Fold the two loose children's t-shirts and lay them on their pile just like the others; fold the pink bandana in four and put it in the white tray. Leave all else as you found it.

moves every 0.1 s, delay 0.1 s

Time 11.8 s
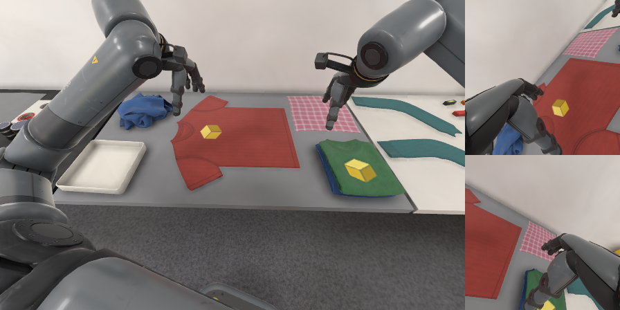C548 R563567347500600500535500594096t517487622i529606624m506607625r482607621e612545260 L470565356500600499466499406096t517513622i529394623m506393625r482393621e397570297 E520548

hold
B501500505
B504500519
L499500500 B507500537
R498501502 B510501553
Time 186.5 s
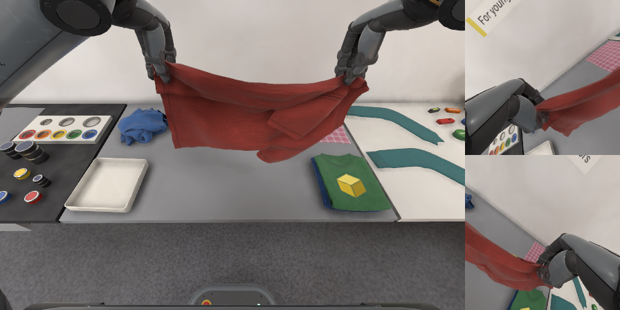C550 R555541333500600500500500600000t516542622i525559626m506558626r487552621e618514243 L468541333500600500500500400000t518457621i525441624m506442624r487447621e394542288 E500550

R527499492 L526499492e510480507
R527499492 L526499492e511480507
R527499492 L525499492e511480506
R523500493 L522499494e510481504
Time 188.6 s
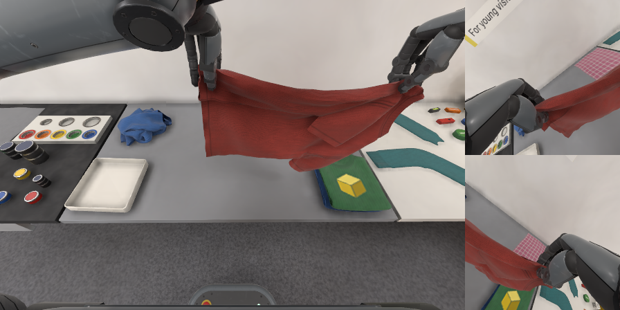C550 R577541327500600500500500600000t516542622i525559626m506558626r487552621e625529232 L489541327500600500500500400000t518457621i525441624m506442624r487447621e403524293 E500550

Re503511507
Re502511509
R499500500e502513511
Re502515513
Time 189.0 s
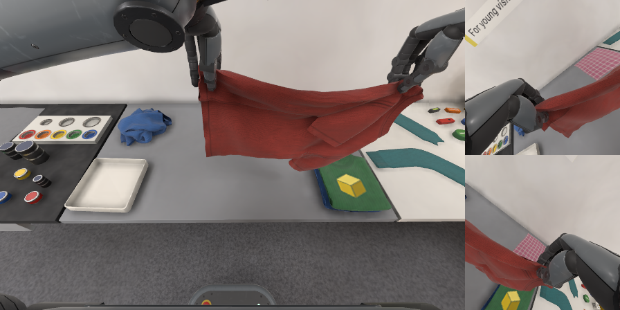C550 R577541326500600500501500600000t516542622i525559626m506558626r487552621e626533236 L489541327500600500500500400000t518457621i525441624m506442624r487447621e403524293 E500550

Re502518514
R499500500e501521517
Re499524522
R499500501499499500500e499526524
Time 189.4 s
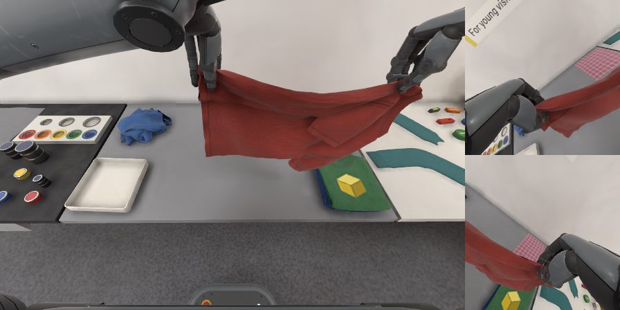C550 R577541326500600500501500600000t516542622i525559626m506558626r487552621e627541242 L489541327500600500500500400000t518457621i525441624m506442624r487447621e403524293 E500550

Re495529527
R499500500e492530529
R499500500500500500500e489530529
R499500500e486530530
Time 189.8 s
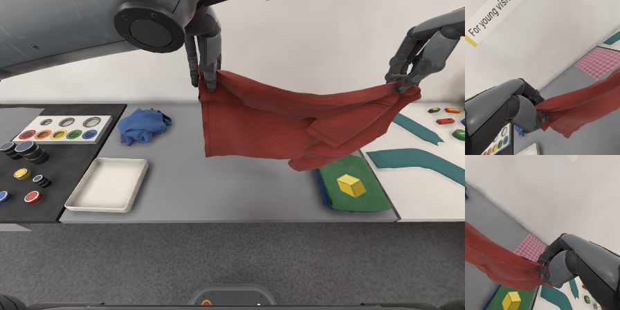C550 R577541327500600500500500600000t516542622i525559626m506558626r487552621e624554254 L489541327500600500500500400000t518457621i525441624m506442624r487447621e403524293 E500550

Re485525527
hold
hold
L500500499500501500500
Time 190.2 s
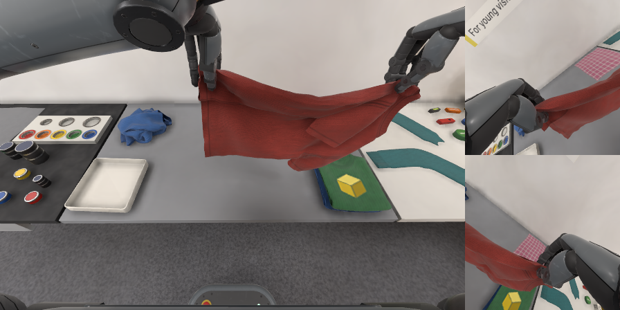C550 R577541327500600500500500600000t516542622i525559626m506558626r487552621e619564264 L489541327500600500500500400000t518457621i525441624m506442624r487447621e403524293 E500550

hold
hold
hold
hold
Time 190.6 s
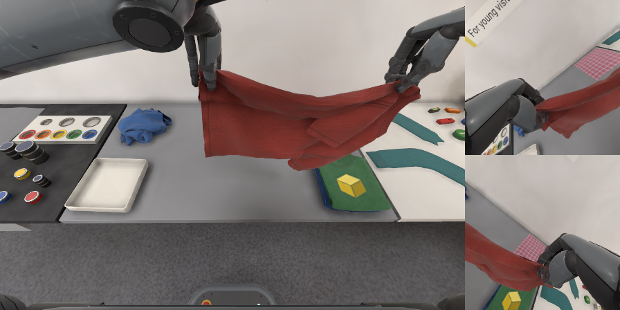C550 R577541327500600500500500600000t516542622i525559626m506558626r487552621e619563264 L489541327500600500499500400000t518457621i525441624m506442624r487447621e403525293 E500550

hold
hold
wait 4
R496500500 L495500500e495497495
R492500501e502493498 L491500501e490495490
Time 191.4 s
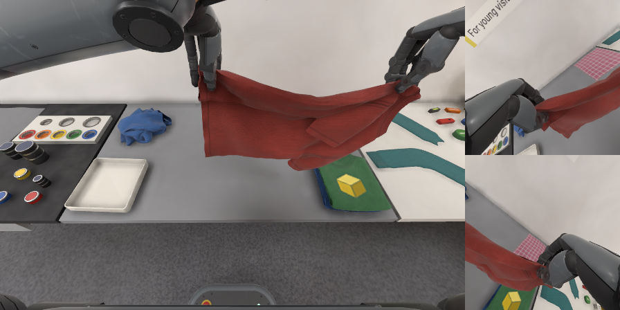C550 R577541327500600500500500600000t516542622i525559626m506558626r487552621e619563264 L489541327500600500499500400000t518457621i525441624m506442624r487447621e403525293 E500550

R487499502e506485495 L486500502e486493486
R484500503e507480493 L481500503e483496483
R480500504e506476494 L476500503
R477501504e505476495 L474502504
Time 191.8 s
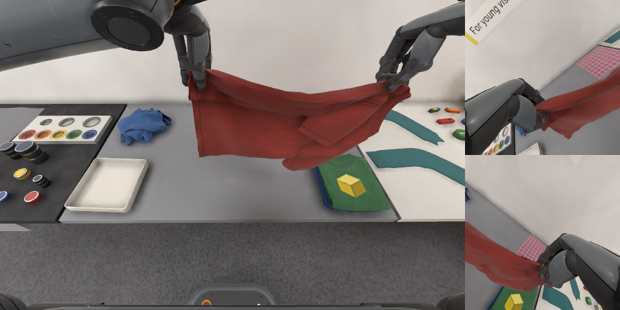C550 R572541328500600500500500600000t516542622i525559626m506558626r487552621e621557262 L483541328500600500500500400000t518457621i525441624m506442624r487447621e397522287 E500550

R476502504e504474495 L473503505
R477503504e502475496 L474503504500499500500
R478503503e500477499 L476503503
R479504502e497486506 L476505502
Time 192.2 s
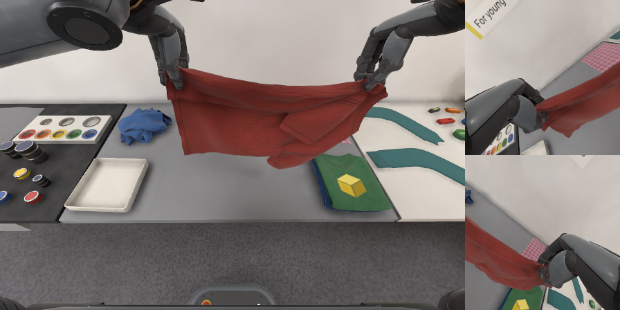C550 R562542329500600500500500600000t516542622i525559626m506558626r487552621e623546260 L472543330500600500500500400000t518457621i525441624m506442624r487447621e389524278 E500550

R480504502e495494511 L477505502e485507480
R479504502 L478505502e487505480
R478507501 L478507501e488501477
R478509500 L479509500e488499474
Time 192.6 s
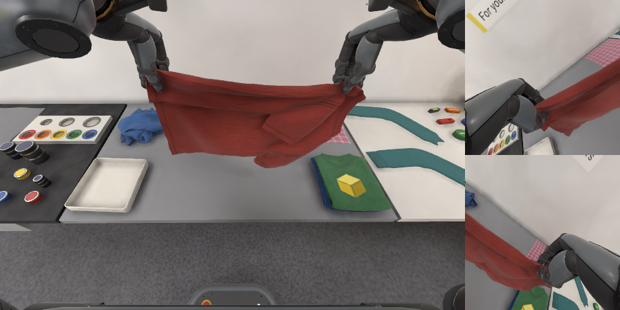C550 R553544330500600500501500600000t516542622i525559626m506558626r487552621e621542265 L462545331500600500500500400000t518457621i525441624m506442624r487447621e382526269 E500550

R478512500 L478513499e489499472
R479516500 L478516500
R480520499 L479520500
R482521499 L483521500
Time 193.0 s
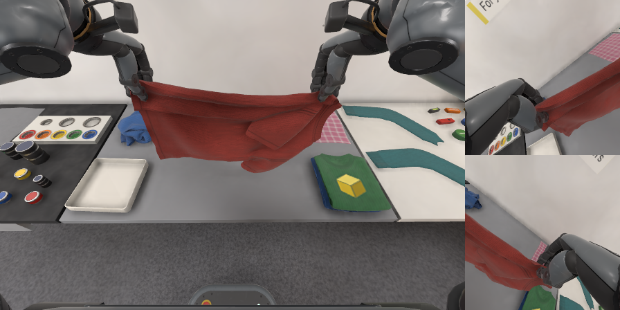C550 R543550331500600500501500600000t516542622i525559626m506558626r487552621e617543272 L452551331500600500500500400000t518457621i525441624m506442624r487447621e378526257 E500550

R488520500 L489519500e495508487
R493517500 L495517500500501501500e494527504
R497516501 L497517502500500500500e494541513
R498519504 L497519505e497533511
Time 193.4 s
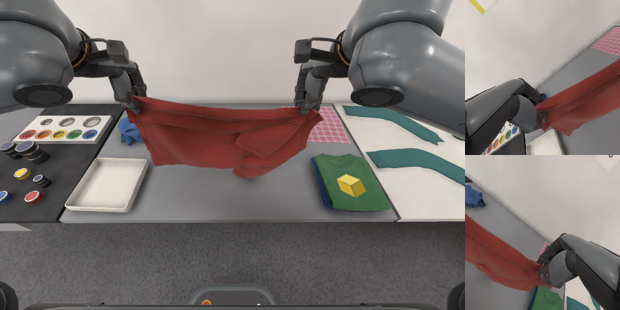C550 R538558331500600500501500600000t516542622i525559626m506558626r487552621e616547275 L447559331500600500499500400000t518457621i525441624m506442624r487447621e375529252 E500550

R499522507499500500500 L498522508498499500500
R500523511498499500500 L499523511
R500524514498500500500 L500523514498500500500
R500523515498500500500 L500522515498500500500
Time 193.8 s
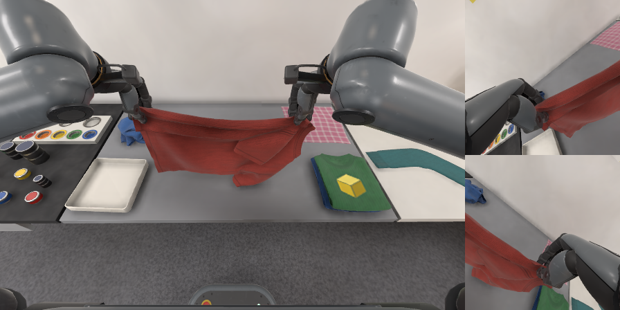C550 R537567334500600498500502600000t516542622i525559626m506558626r487552621e616550274 L446568334500600498500498400000t518457621i525441624m506442624r487447621e375541256 E500550

R500521515497500500500 L500521515498500500500
R500520515497500500500 L500520515497500500500
R500519516498500500500e493515507 L500519516497500500500
R500519517497500500500 L500519517497500500500
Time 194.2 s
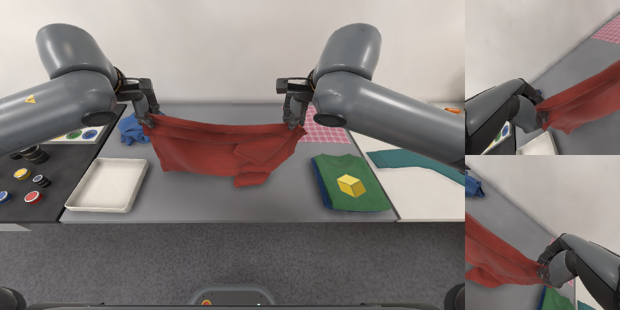C550 R537577340500600494500506600000t516542622i525559626m506558626r487552621e614555276 L446577340500600494500494400000t518457621i525441624m506442624r487447621e376547262 E500550

R500519517497500500500 L500518518498500500500
R500517518498500500500 L500518519498500500500
R500517518498500500500 L500518518497500500500
R500517519497500500500 L500517519497500500500
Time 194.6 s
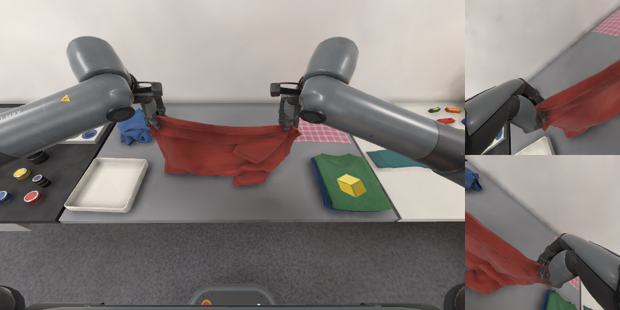C550 R537585348500599490500510599000t516542622i525559626m506558626r487552621e611560279 L446585348500599490500490401000t518457621i525441624m506442624r487447621e379553268 E500550

R500518520497500500500 L500517520497500500500
R500517520498500500500 L500517520498500500500
R500516520498500500500 L500516520498500500500
R500516520497500500500 L500516520497500500500
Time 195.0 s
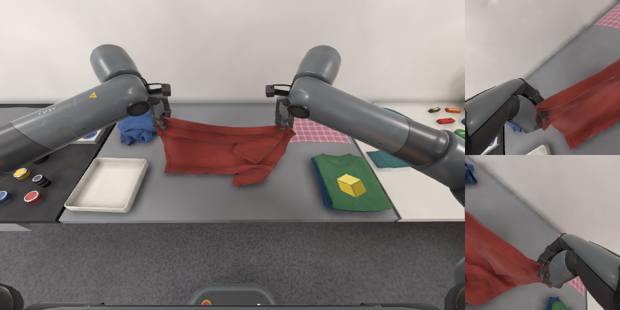C550 R537592356500599485500515599000t516542622i525559626m506558626r487551621e607563283 L446593356500599485500485401000t518457621i525442624m506442624r487447621e384558274 E500550

R500516520497500500500 L500516520497500500500
R499517520497500500500 L500516521498500500500
R499516520498500500500 L500516521498500500500
R500516519498500500500 L500516520498500500500
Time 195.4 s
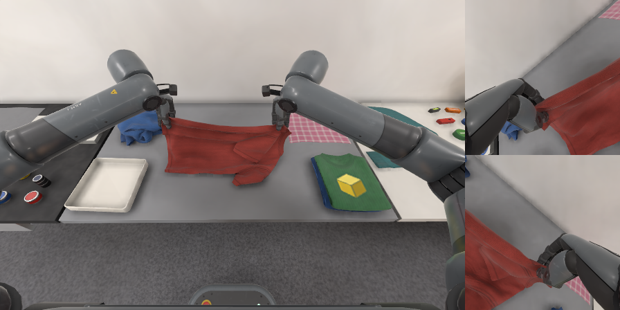C550 R537599365500598480500520598000t516542622i525558626m506558626r487551621e601565288 L446600365500598481500481402000t518457621i525442624m506442624r487447621e389562280 E500550

R500516519498500500500 L500516519498500500500
R500515520498500500500 L500516520498500500500
R500516520498500500500 L500515520498500500500
R500516520498500500500 L500515520498500500500
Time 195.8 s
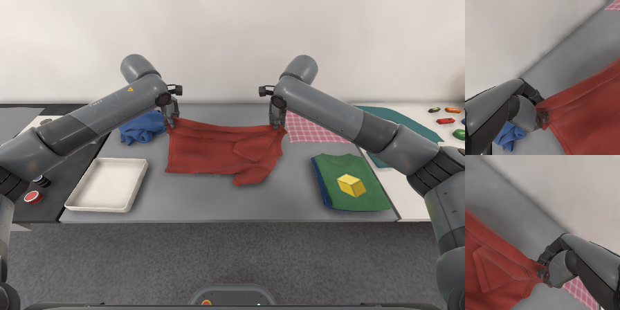C550 R537606374500597476500524597000t516542622i524558626m506558626r487551621e595567292 L446607374500597477500477403000t518457621i525442624m506442624r487447621e395565286 E500550

R500515520498500500500 L500515520498500500500
R500515520498500500500 L500515520497500500500
R500514520498500500500 L500515521
R500515521498500500500 L500515521498500500500
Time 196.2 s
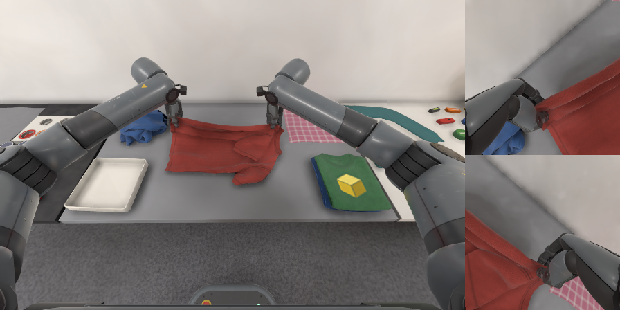C550 R537613383500596472500528596000t516542622i524558626m506558626r487551621e587568297 L447614383500596472500472404000t518457621i525442624m506442624r487447621e403566292 E500550

R500515521498500500500 L500515521498500500500
R500514521498500500500 L500514522498500500500
R500513521498500499500 L500514520498500500500
R500511518498500499500 L500512517498500500500
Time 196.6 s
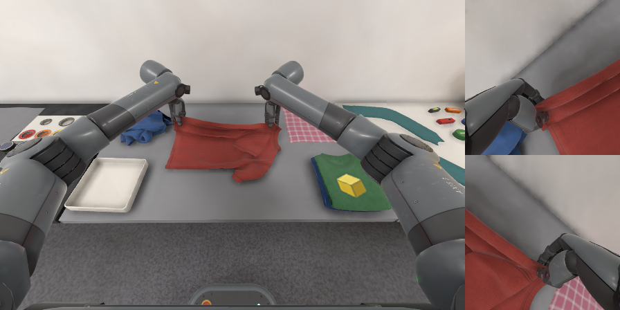C550 R537620392499595468500532595000t516542622i524558626m506558626r487551621e576567302 L446621392500595469500469405000t518457621i525442624m506442624r487447621e415566299 E500550

R500509514 L500510514
R500507511500500500500 L500507511
R501504507500500500500 L500504508499500501500
R500501504 L500502504
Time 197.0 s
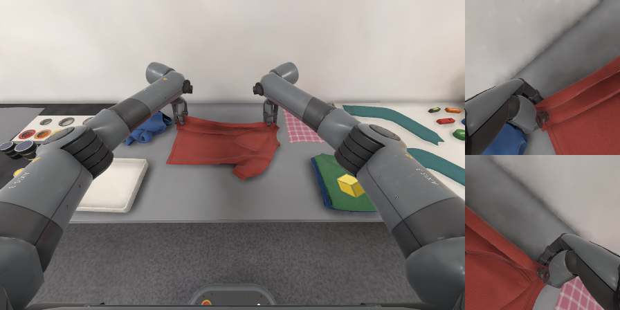C550 R537625399500594466500534594000t516542622i524558626m506558626r487551621e564565305 L447625399500594467500467406000t518457621i525442624m506442624r487447621e426565304 E500550

hold
L499500499501499500500
R500500499
hold
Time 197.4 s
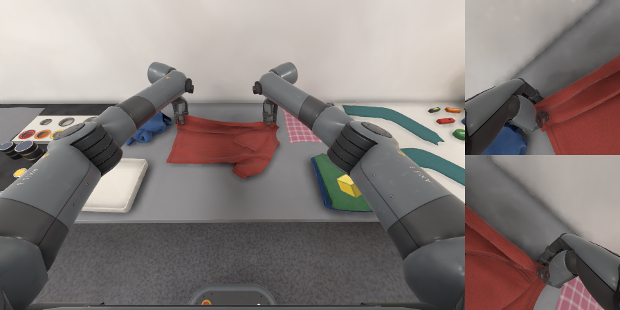C550 R537625400500594466500534594000t516542622i524558626m506558626r487551621e561564306 L446626400500594466500466406000t518457621i525442624m506442624r487447621e429564305 E500550

hold
hold
L500500500
hold
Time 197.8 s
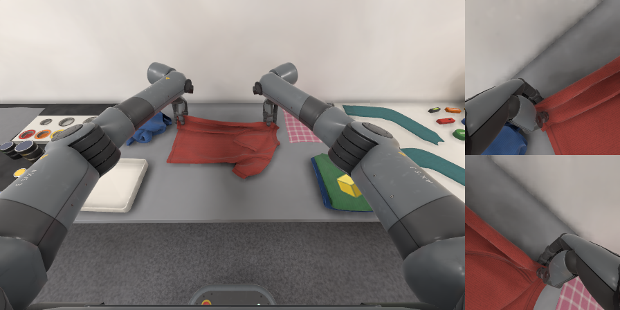C550 R537625400500594466500534594000t516542622i524558626m506558626r487551621e561564306 L446626400500594466501466406000t518457621i525442624m506442624r487447621e429564305 E500550

hold
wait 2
R500502501t505529485 L500502501t503476488i499518493m500510496
R500504502t504520491i499483493m500490495r500501500 L500505502499501500500t503478489i499516493m500509496
R500505503t502504499i499493497m500496498r500505500 L500506503t502485493i499512495m500507497r500498500
